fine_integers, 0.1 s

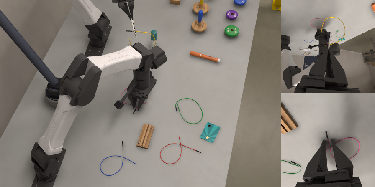R 294 13 12, -2 -1 -100, -97 25 1, 18. L 233 235 240, 33 -49 -81, 92 36 16, 2. Camera 544 -771 1278, -16 55 -82, 97 23 -4
29443,1326,1215,19053,-24683,-2,1796,23334,23504,23997,14877,20578,-2852,236

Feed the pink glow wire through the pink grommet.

29488,1472,1232,18988,-24630,78,1800,23335,23509,23985,14884,20591,-2867,0
